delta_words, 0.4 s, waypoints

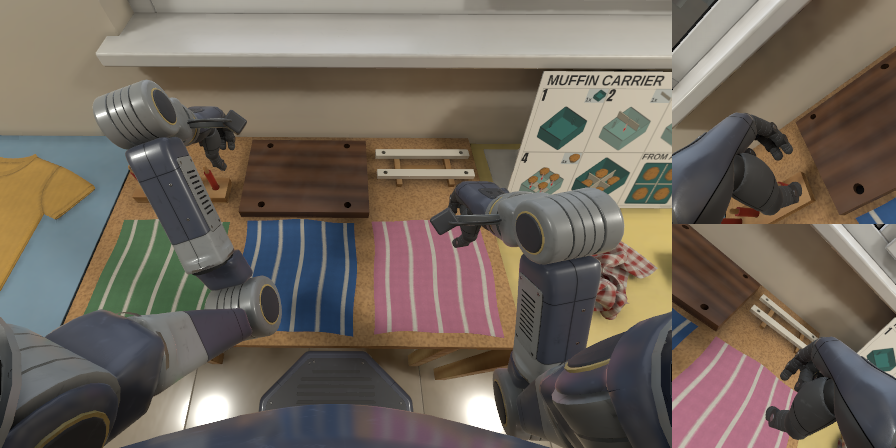R 209 470 261, 0 100 0, 0 0 100, 22, tips 15 21 124, 15 73 125, 6 44 74, -10 40 66, -21 39 59. L -221 458 421, 0 100 5, -1 5 -100, 35, tips 15 -22 124, 24 -72 125, 6 -72 125, -10 -40 66, -21 -39 60. Base. Head 0 60. Camera 622, 0 87 50, 100 0 0

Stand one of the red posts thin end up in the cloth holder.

R left 31 up 2 away 7 tipaway 0 open 1t500499500i500501500m500500500r500500500l500500500 L left 63 down 34 away 20 tipaway 0 open 1t500500500i500500500m500500500r500500500l500500500
